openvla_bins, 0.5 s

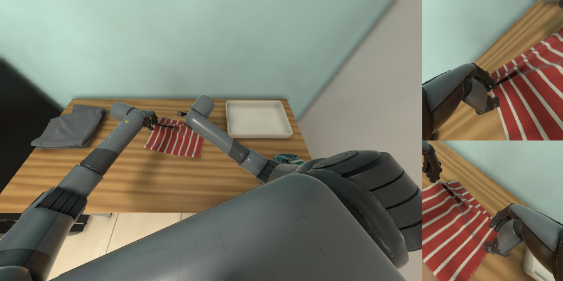R -79 -70 740, -12 69 71, -9 -72 69, 36, tips 17 21 123, 26 73 125, 6 73 124, -15 74 121. L -318 -78 770, -1 58 81, -11 81 -58, 21, tips 18 -32 121, 25 -67 124, 6 -72 124, -15 -74 121. Base. Head -22 58. Camera 1487, 0 -53 -85

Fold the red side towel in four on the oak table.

129 180 103 155 155 138 96 128 128 128 128 128 128 128 128 128 128 128 128 113 156 103 139 135 137 95 128 128 128 128 128 128 128 128 128 128 128 128 128 128 128 128 128
